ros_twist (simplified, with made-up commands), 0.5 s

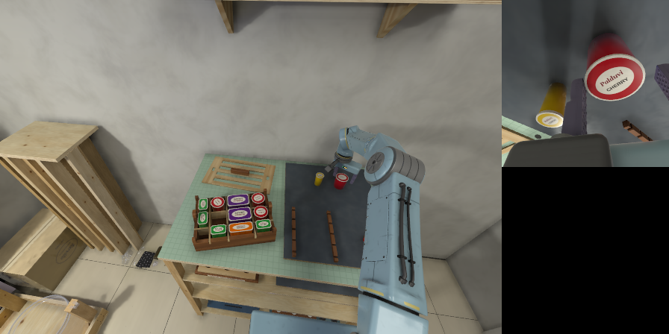R 743 -89 73, 0 0 -100, -50 -86 -1, 64. Camera 23 196 739, 73 10 -68, 13 -99 0

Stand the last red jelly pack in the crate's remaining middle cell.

twist: {linear: {x: 0.000, y: 0.000, z: 0.000}, angular: {x: 0.00, y: 0.00, z: 0.00}}
gripper: {position: 0.050}
